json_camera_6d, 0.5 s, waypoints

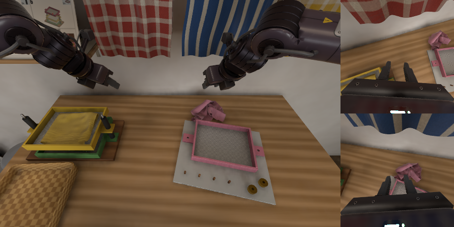R 148 -106 546, -15 14 98, 96 -19 18, 35. L -211 -106 532, 24 17 96, 91 31 -28, 35. Base. Head 0 47. Camera 594, 0 -68 -73
{"right": {"position": [0.148, -0.106, 0.546], "rotation": [-0.215, -0.971, 0.107, 0.964, -0.194, 0.181], "gripper": 0.035}, "left": {"position": [-0.211, -0.106, 0.532], "rotation": [0.342, -0.936, 0.084, 0.909, 0.307, -0.282], "gripper": 0.035}, "base": [0.000, 0.000, 0.000], "head": [-0.001, 0.820]}

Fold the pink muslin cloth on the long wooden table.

{"right": {"position": [0.148, -0.106, 0.546], "rotation": [-0.216, -0.971, 0.107, 0.964, -0.195, 0.180], "gripper": 0.035}, "left": {"position": [-0.211, -0.106, 0.532], "rotation": [0.342, -0.936, 0.083, 0.909, 0.307, -0.282], "gripper": 0.035}, "base": [0.034, -0.127, 0.000], "head": [-0.001, 0.820]}
